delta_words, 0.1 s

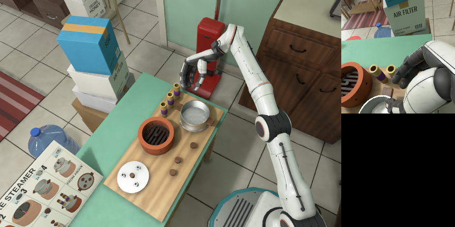R 45 908 665, -25 68 -69, -79 27 56, 34, tips 21 39 176, 30 94 178, 6 94 178, -17 95 173, -39 98 155. Camera 1090, -5 87 50, 100 5 0

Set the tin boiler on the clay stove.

R right 3 down 2 away 1 cw 1 open 1t500499500i500499500m500500500r500500500
